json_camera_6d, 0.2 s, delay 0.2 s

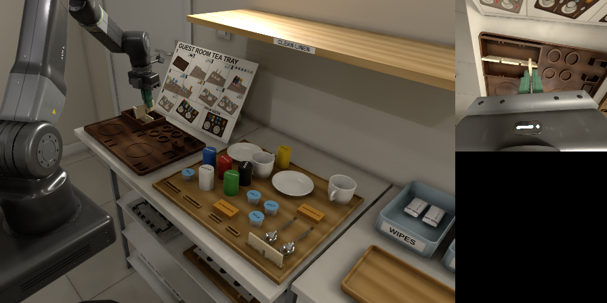R -293 -176 1221, 2 83 56, 84 29 -45, 4. Base. Camera 1459, 4 -85 -52
{"arm": {"position": [-0.293, -0.176, 1.221], "rotation": [0.538, -0.483, 0.691, 0.843, 0.288, -0.455], "gripper": 0.004}, "base": [0.000, 0.000, 0.000]}

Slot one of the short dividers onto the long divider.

{"arm": {"position": [-0.331, -0.203, 1.286], "rotation": [0.706, -0.419, 0.571, 0.708, 0.388, -0.590], "gripper": 0.000}, "base": [0.000, 0.000, 0.000]}
